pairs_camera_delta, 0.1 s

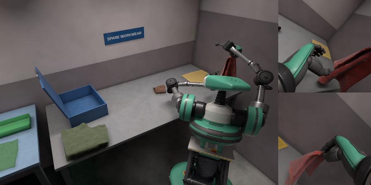R 780 -301 1508, 34 61 71, 68 -68 26, 0, tips 16 40 124, 22 54 126, 5 53 124, -13 47 122, -27 48 109. L 654 -137 1568, 78 -14 61, 61 41 -68, 64, tips 15 -7 124, 21 -86 126, 4 -86 125, -12 -87 121, -27 -89 109. Base. Camera 1003, -4 -84 -55

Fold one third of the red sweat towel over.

R: position x=+0 y=+0 z=+0 thumb thumb_x=+4 thumb_y=+31 thumb_z=-16 index index_x=-3 index_y=-21 index_z=-9 middle middle_x=+0 middle_y=-7 middle_z=-4 ring ring_x=+0 ring_y=+1 ring_z=+0 little little_x=+0 little_y=+0 little_z=+0 | L: position x=+2 y=+0 z=+0 rotation rx=-0.1 ry=+0.0 rz=+0.0 grip=-3 thumb thumb_x=+0 thumb_y=-3 thumb_z=+0 index index_x=+0 index_y=+2 index_z=+0 middle middle_x=+0 middle_y=+2 middle_z=+0 ring ring_x=+0 ring_y=+2 ring_z=+0 little little_x=+0 little_y=+1 little_z=+0 | base forward=+0 left=+0 turn_left=+0.0
